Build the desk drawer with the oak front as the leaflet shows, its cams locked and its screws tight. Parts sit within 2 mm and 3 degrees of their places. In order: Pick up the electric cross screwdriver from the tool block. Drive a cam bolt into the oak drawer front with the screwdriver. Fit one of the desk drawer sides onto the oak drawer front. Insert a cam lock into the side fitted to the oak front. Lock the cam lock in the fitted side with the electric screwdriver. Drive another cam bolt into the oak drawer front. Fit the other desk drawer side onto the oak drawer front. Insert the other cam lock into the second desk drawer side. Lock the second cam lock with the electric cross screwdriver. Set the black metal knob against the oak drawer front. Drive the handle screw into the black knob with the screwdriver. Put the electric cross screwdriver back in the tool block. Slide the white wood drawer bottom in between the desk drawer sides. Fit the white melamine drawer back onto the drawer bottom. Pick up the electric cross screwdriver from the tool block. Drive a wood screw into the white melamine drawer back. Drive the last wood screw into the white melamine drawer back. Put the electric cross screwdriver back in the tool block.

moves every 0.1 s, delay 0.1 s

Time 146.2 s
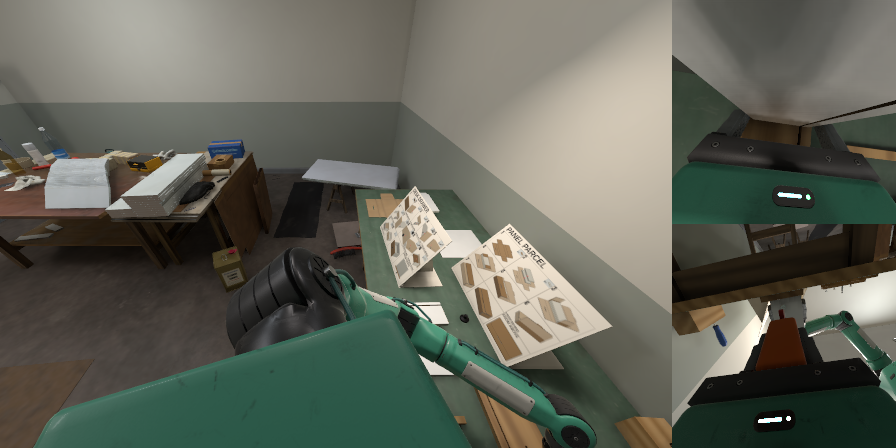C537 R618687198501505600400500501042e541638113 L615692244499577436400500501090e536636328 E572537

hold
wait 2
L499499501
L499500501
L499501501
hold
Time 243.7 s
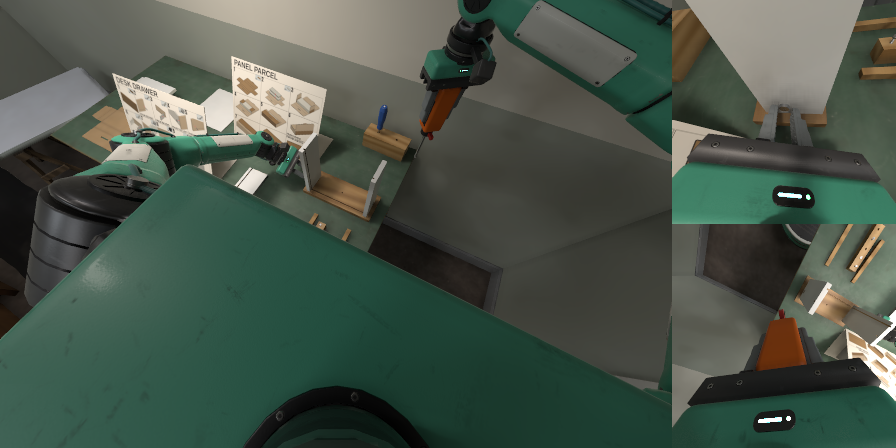C565 R554589361500600500401500483042e615545290 L474685390578558478455530416020e391597337 E528565

L493498503500500500492
L494499502
L498499500500500500495
hold
L500498498501500500497
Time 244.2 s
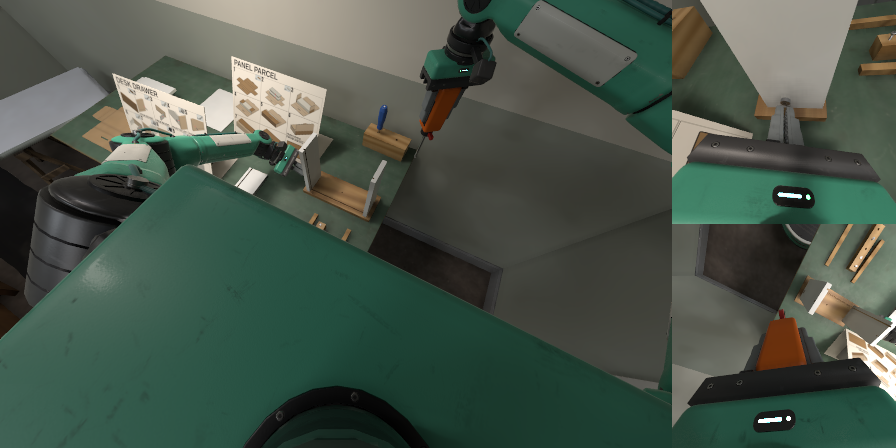C565 R554589361500600500401500483042e615545290 L472685391578558478455530416003e391598337 E528565

hold
L500499499500500500500
Le505499504
hold
hold
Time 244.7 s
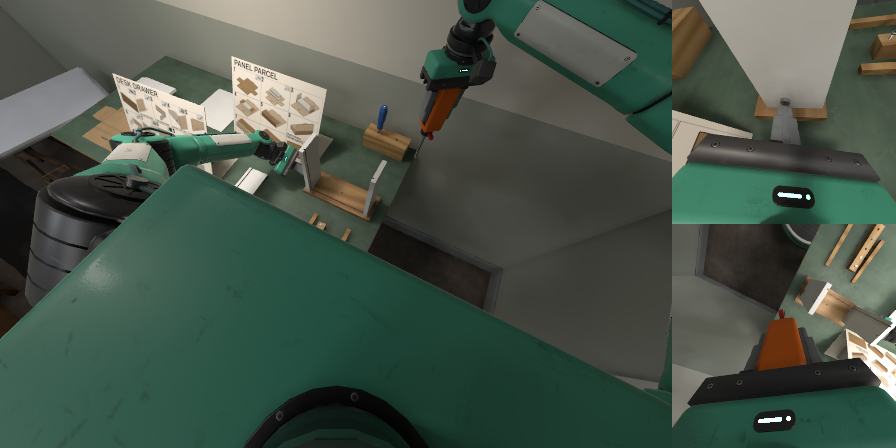C565 R554589361500600500401500483042e615545290 L472685391578558478455530416000e391597337 E528565

L501498498
L502498497
L503498497
L504497496
L505497496
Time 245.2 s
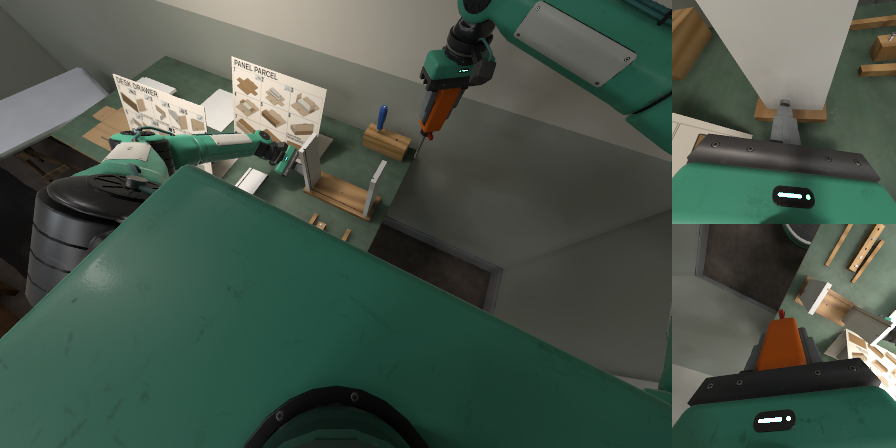C565 R554589361500600500401500483042e615545290 L473684391578558478455530416000e391597338 E528565

L504497496
L504497496
L503498497
L500499499
L500499499
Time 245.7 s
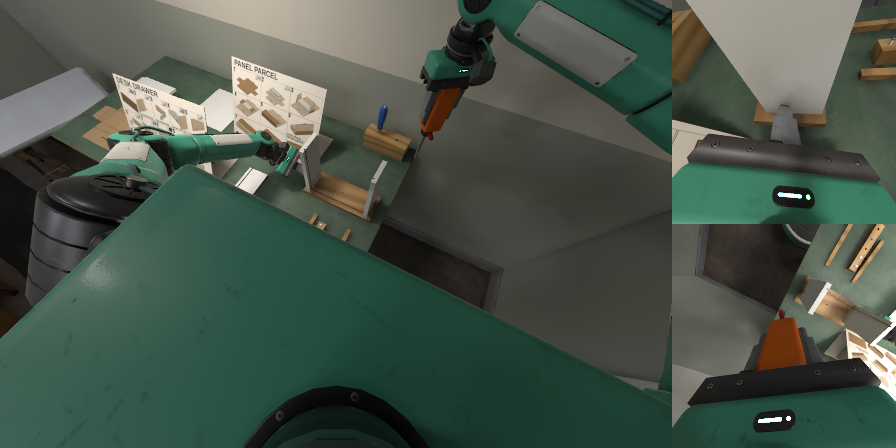C565 R554589361500600500401500483042e615545290 L474684390578558479455530416000e390596337 E528565

hold
hold
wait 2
L495494502500500499540
L491488504500500499540
L489480505501500500539
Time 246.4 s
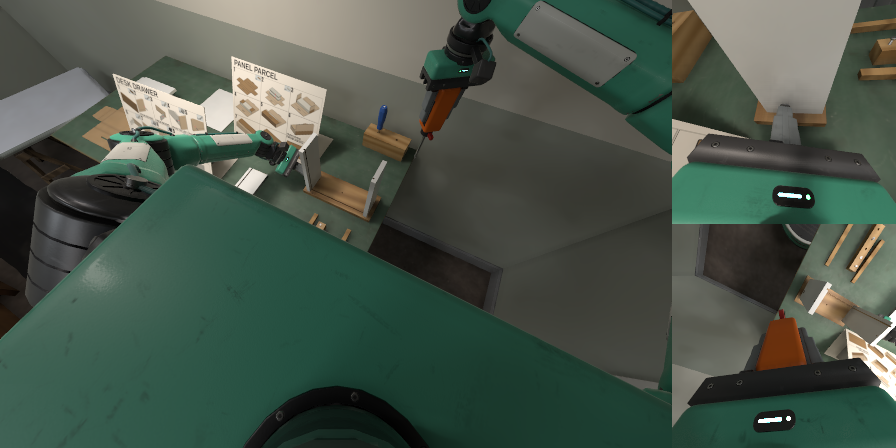C565 R554589361500600500401500483042e615545290 L473683390579558478455530416006e390596337 E528565

L490474504
L493481502500500500500
L498492500
hold
hold
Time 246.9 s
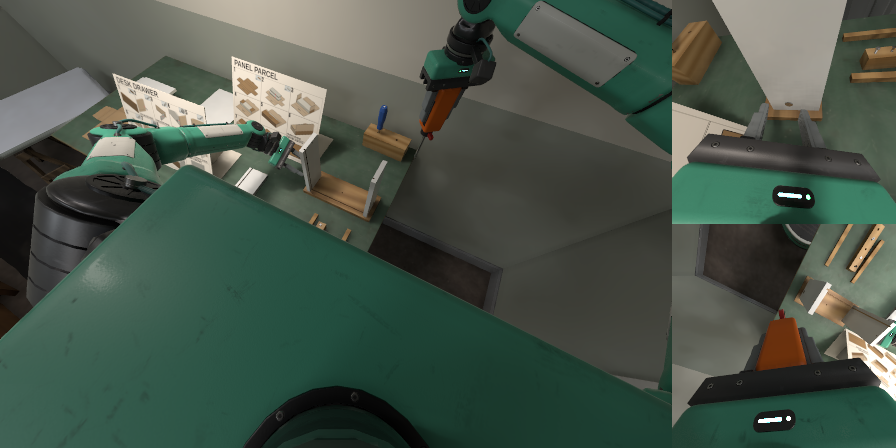C565 R554589361500600500401500483042e615545290 L469675393579558479455530416045e386592337 E528565

hold
hold
L500499498
L499499498
hold
hold
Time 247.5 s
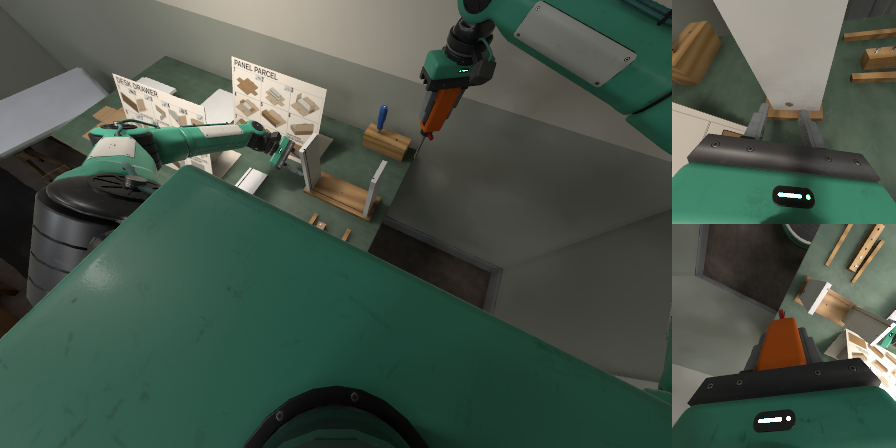C565 R554589361500600500401500483042e615545290 L469675393579558478455530416045e386592337 E528565

hold
R505513493502506501500 L497483500
R509528488504514502500 L494466502
R512537484505523505500 L494451501e484472500
R512538484506530508500 L497441499e483467500
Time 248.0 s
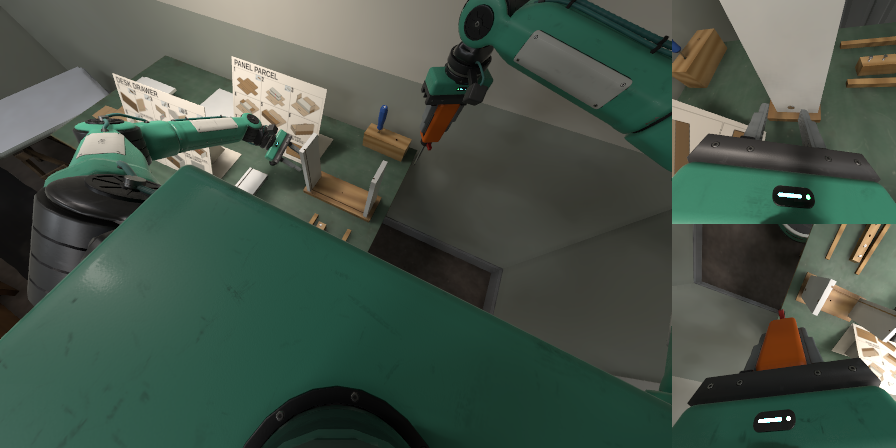C565 R556595359499600503400499493042e619549287 L468669393579558479455530416045e383588336 E528565

R510535485506533509500 L499437499
R508530487504534510500 L501436498502502501500
R507525490503534511500 L503440495511508505500
R507523491502534512500e515523478 L508446493521515510500
R506521490501533513500e514521478 L516456488526521513500
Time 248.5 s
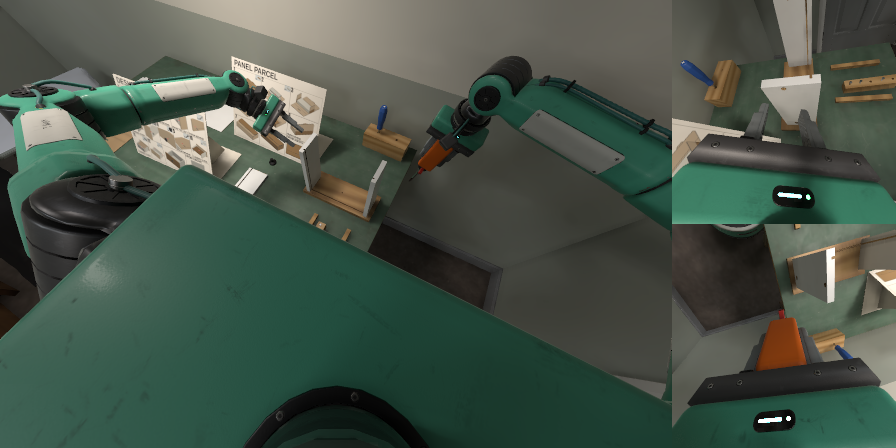C565 R561614353487598515416481550042e631564275 L467637393576562479450535420045e373570334 E528565

R506519491500532514500e512522478 L523468485526524515500
R505518491499532515500e510524478 L527481483525526516500
R505517492498532516500e508524478 L529489482523528516500
R504516492497532517500e507523478 L530496480521529517500
R504515493496532517500e506522478 L531498481519530518500
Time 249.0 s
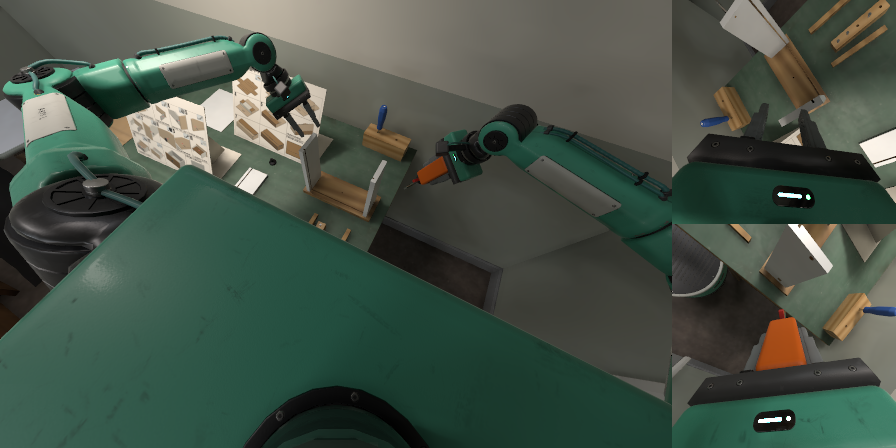C565 R564626349472592527474465590042e637576262 L481621385543589487411540478045e378566340 E528565

R504514493495531518500e505521478 L533500480516531518500
R504514493494530518500 L536500478514532519500
R504513493494529519500 L541500475511530519500e561505534
R503513492493528520500 L546499472507526516500e568503531
R504512492492528521500 L551499470504516510500e565505524
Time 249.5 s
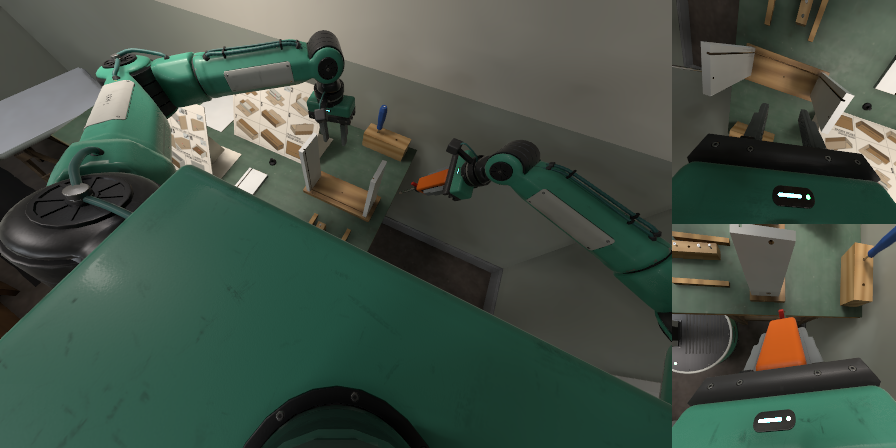C565 R566634346460584537538478590042e640588250 L501622374506600498408506539045e402570356 E528565

R504511493491527521500 L553500469e559509516
R502512493490527521500 L554500468e557508512
R502511494489526522500 L550502470
R503511494488525523500 L534511480
R503511494488524523500 L516519490
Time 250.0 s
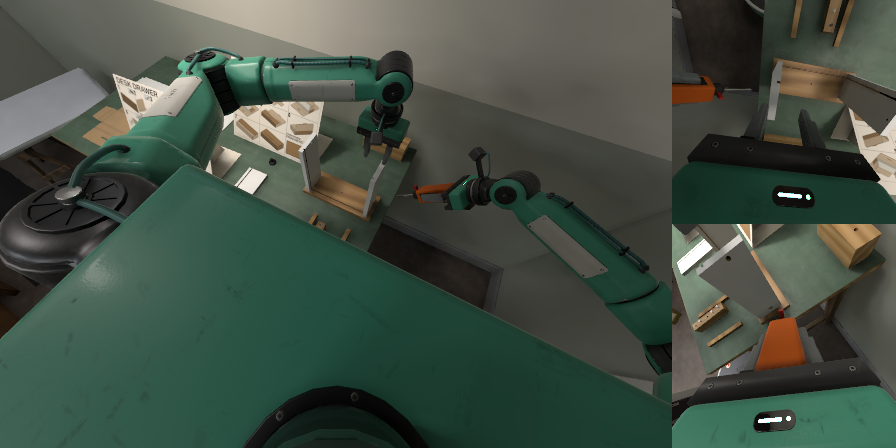C565 R567641343448573545578518560042e639598237 L528623359499600500412499547045e434574365 E528565

R502511494487523523500 L503515497
R501510494487523523500 L499505499
R501509494486522524500
R502510493485521525500
R504510494485519525500
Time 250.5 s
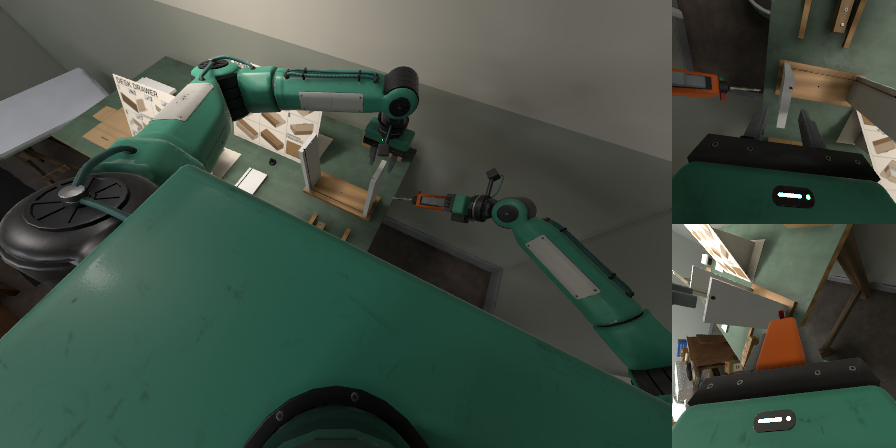C565 R569648341439560552575564515042e637606227 L531628358500600500412500547045e438577365 E528565

R503510494484518525500e494511487 L499499499
R503510494483518526500e493511488
R503510493483517526500e492512487
R502509493483516526500e491513488
R503509494483515527500e490514489
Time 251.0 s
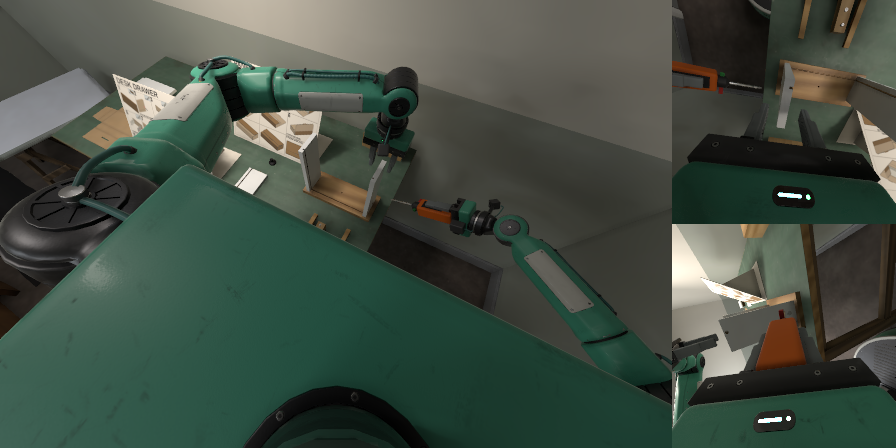C565 R571654338431545556534589470042e634613219 L531628358500600500412500547045e438577365 E528565

R503510494482514527500
R503510493482513527500
R503511493481511528500
R504511493481510528500
R504511493480510528500
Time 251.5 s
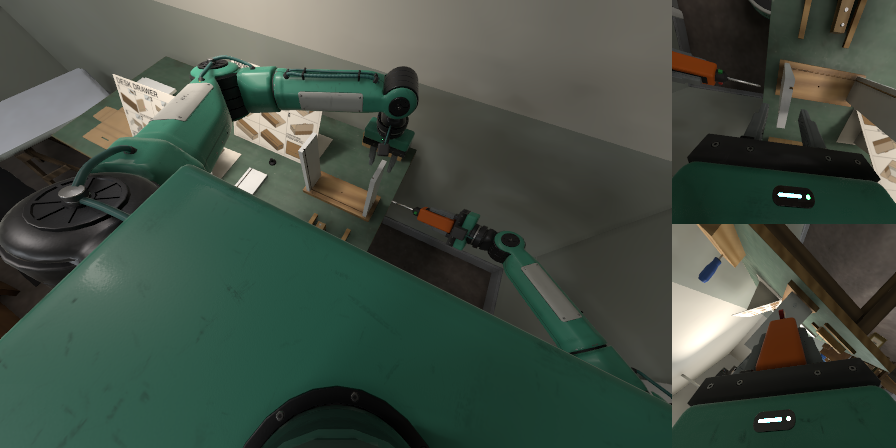C565 R574660335426528560479575438042e628620212 L531628358500600500412500547045e438577365 E528565

R504512492480509528500
R504512492480507528500e490509499
R505513492480506528500
R505516492480505528500e481516500
R503519494481505527500e472523500
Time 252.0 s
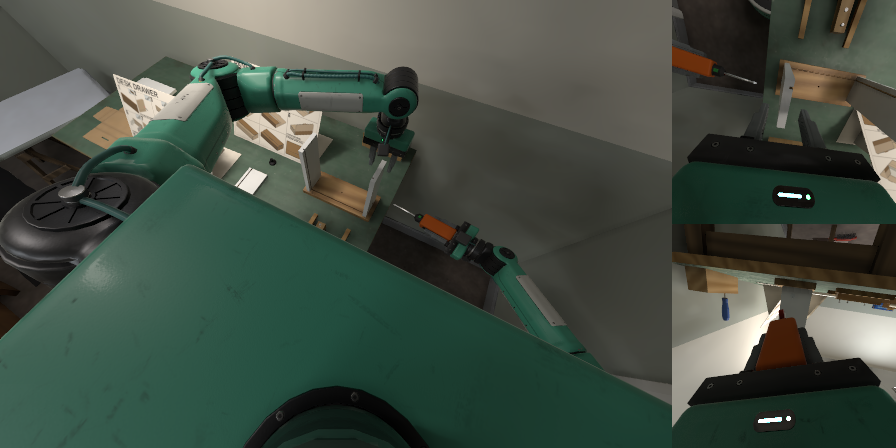C565 R577668331423512563441525424042e622625210 L531628358500600500412500547045e438577365 E528565

R497523498488503517500e474520507
R492524503495501506500
R493515504499500501500
hold
hold
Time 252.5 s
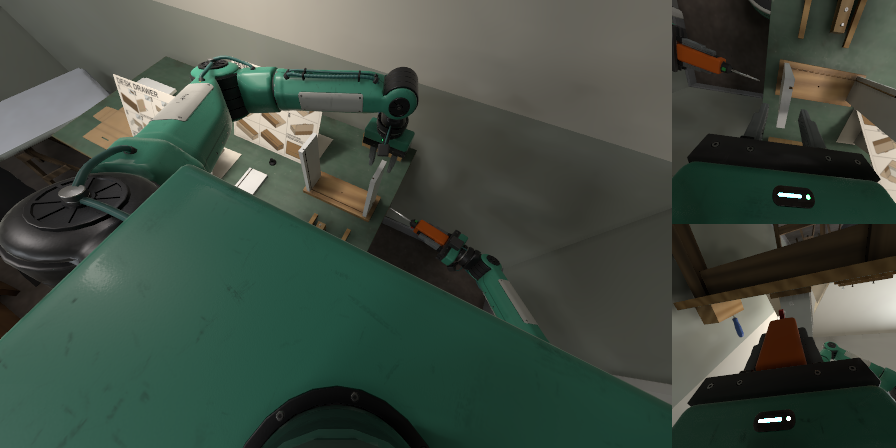C565 R576678331424505564436500424042e612634212 L531628358500600500412500547045e438577365 E528565

hold
hold
hold
R499498500 L499500500
R498498500 L498500500
hold
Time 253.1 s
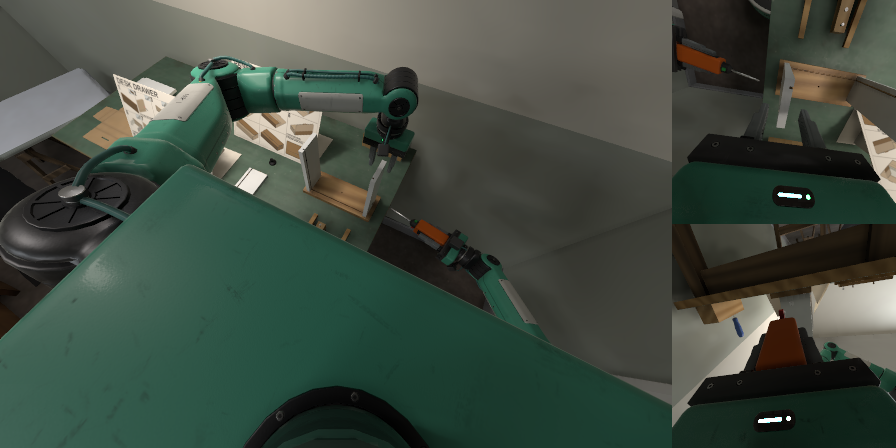C565 R576678331424505564435500424042e612634212 L531628358500600500412500547045e438577365 E528565

hold
hold
L500515500
L500530501
L500534501500500501500
L500529500
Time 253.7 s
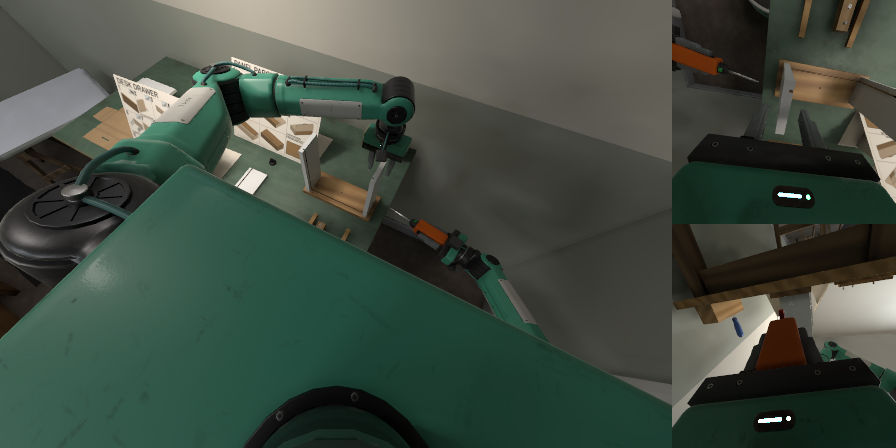C565 R575678332424505564436500424042e612634213 L530635358500600500412500547045e437580364 E528565

L499524499
L499519499
L499511499
hold
hold
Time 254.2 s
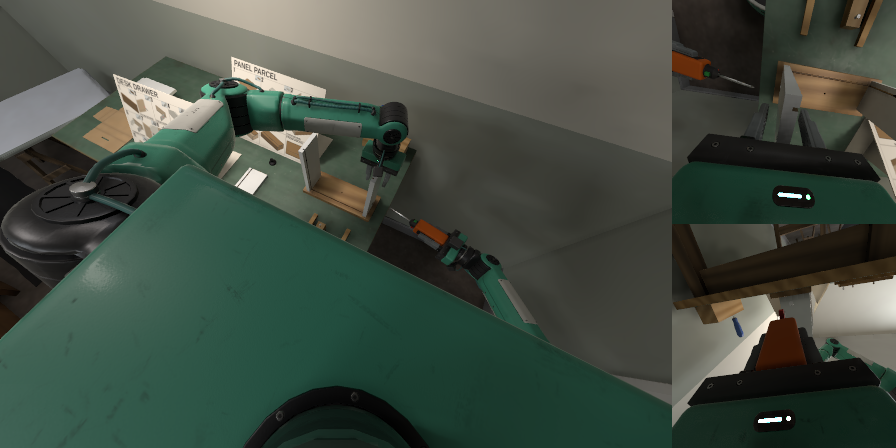C565 R575678332424505564436500424042e612634212 L531647358499600500412499547045e438585362 E528565

L499499499500499500460
L499499499500499500460
L499499499500500500460
L499499499501500500478
hold
